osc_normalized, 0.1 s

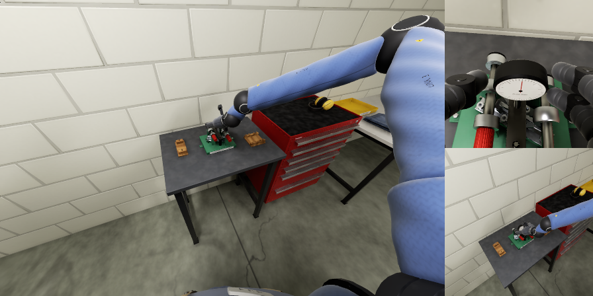R 909 -47 1054, 79 22 -58, 28 -96 1, 68, tips 0 -46 176, 15 45 178, -15 44 178. Camera 141 -13 1539, 74 -6 -66, -9 -100 0

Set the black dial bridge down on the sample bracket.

[-0.017, -0.005, 0.022, 0.000, 0.000, 0.000, -0.05, 0.000, -0.050, 0.000, 0.000, 0.045, 0.000, 0.000, 0.054, 0.000]
